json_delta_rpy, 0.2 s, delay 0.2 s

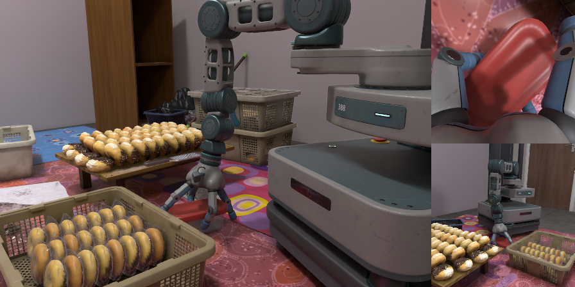R 390 -336 34, 26 3 -97, 14 -99 1, 71, tips 0 -47 156, 114 0 146, 0 43 157, -118 0 143. Camera 658 589 476, -32 -92 -23, -94 33 -1

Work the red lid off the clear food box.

{"arm": {"position": {"x": 0.5, "y": 0.0, "z": -0.3}, "rotation": {"roll": -0.5, "pitch": 3.2, "yaw": -0.2}, "grip": 0.35, "index": {"index_x": -1.6, "index_y": 0.0, "index_z": 1.2}, "ring": {"ring_x": 2.1, "ring_y": 0.0, "ring_z": 1.5}}}
